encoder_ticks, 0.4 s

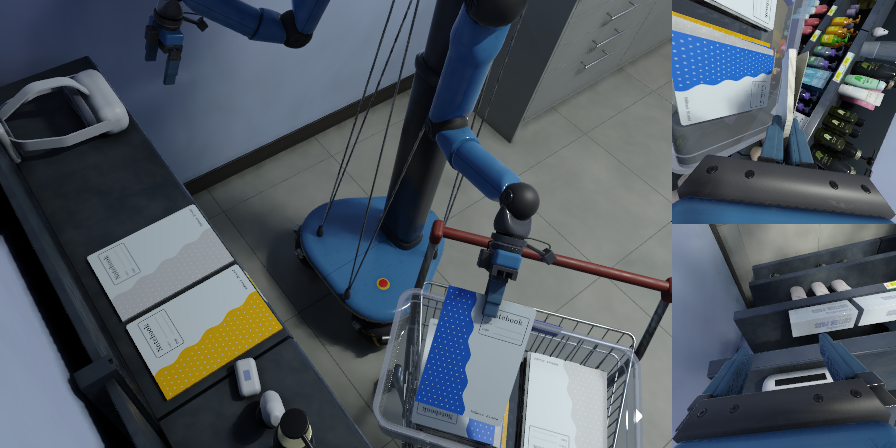R joints 25 15 109 8 -105 -21, 532 -390 1089, 34 0 -94, 0 100 0, 94. L joints 71 -10 124 27 -69 -122, 305 588 1083, 61 49 -62, 49 39 78, 10. Torso joints 830. Camera 897 768 2095, -37 -42 -83, -81 59 6
2331,2217,3286,2145,853,1806,94,2860,1930,3456,2354,1263,658,10,830

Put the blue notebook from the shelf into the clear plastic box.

2331,2217,3287,2144,853,1806,94,2868,1927,3445,2361,1276,644,0,830
